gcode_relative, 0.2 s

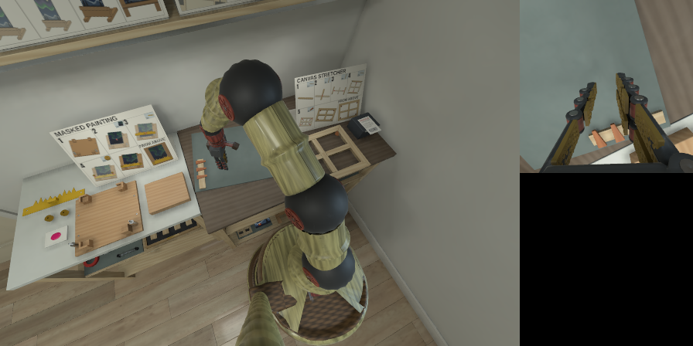R 563 240 81, -1 -1 -100, -93 36 0, 30. Base. Camera 42 180 911, 46 -11 -88, -22 -98 0

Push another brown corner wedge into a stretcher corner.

G91 G1 X-5.2 Y53.7 Z0.2 A0.0 B0.2 C8.5 S29.7
